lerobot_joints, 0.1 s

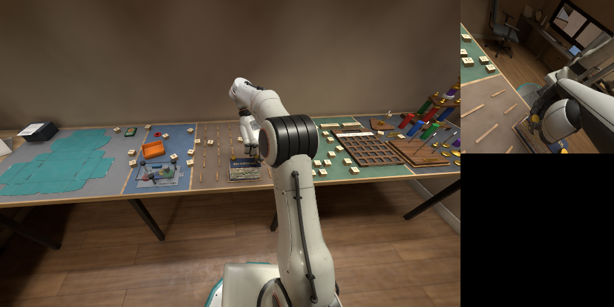R joints -12 38 68 -66 143 110, 591 57 876, 0 -1 -100, -90 -44 0, 14, tips 21 49 176, 33 84 177, 8 84 178, -15 61 80, -31 59 72. Torso joints 362. Base. Camera 25 160 1433, 72 2 -70, 3 -100 0
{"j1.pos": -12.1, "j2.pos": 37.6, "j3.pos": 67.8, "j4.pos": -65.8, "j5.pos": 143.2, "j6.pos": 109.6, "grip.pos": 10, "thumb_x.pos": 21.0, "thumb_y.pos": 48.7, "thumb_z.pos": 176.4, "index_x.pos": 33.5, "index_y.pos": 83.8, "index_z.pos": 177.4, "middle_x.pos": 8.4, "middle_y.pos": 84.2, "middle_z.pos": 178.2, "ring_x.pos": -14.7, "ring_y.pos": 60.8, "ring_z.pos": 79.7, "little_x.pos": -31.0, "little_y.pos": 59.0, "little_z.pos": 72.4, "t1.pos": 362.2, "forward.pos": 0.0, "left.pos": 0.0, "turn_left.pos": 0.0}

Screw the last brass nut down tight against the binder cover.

{"j1.pos": -11.3, "j2.pos": 38.0, "j3.pos": 67.0, "j4.pos": -65.1, "j5.pos": 144.2, "j6.pos": 110.7, "grip.pos": 10, "thumb_x.pos": 21.3, "thumb_y.pos": 47.6, "thumb_z.pos": 176.4, "index_x.pos": 33.5, "index_y.pos": 84.8, "index_z.pos": 177.4, "middle_x.pos": 9.6, "middle_y.pos": 84.3, "middle_z.pos": 178.2, "ring_x.pos": -14.7, "ring_y.pos": 59.8, "ring_z.pos": 79.7, "little_x.pos": -30.2, "little_y.pos": 58.8, "little_z.pos": 73.0, "t1.pos": 362.3, "forward.pos": 0.1, "left.pos": -0.1, "turn_left.pos": 0.0}
